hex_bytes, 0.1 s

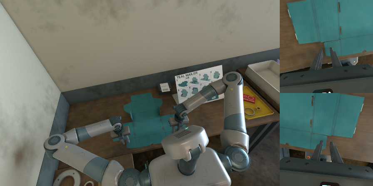R 152 1066 617, -10 99 -1, 98 10 16, 28. L -223 1065 556, 10 99 1, 98 -10 16, 28. Base. Camera 1101, -8 71 70, 99 11 0

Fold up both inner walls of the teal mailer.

81F8447F1800800800C8A8217B47F2800800800C7D800800800
